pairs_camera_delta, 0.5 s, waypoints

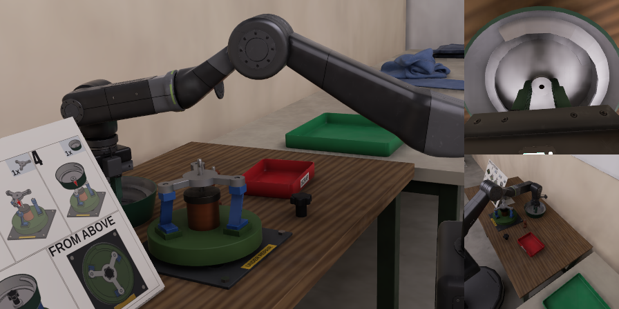R -253 109 1301, 5 96 27, 73 -22 65, 33. Base. Camera 465, -6 -96 -27

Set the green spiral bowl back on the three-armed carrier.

position x=+4 y=-80 z=-31 rotation rx=-0.1 ry=+0.8 rz=+0.1 grip=-33 | base forward=+0 left=+0 turn_left=+0.0
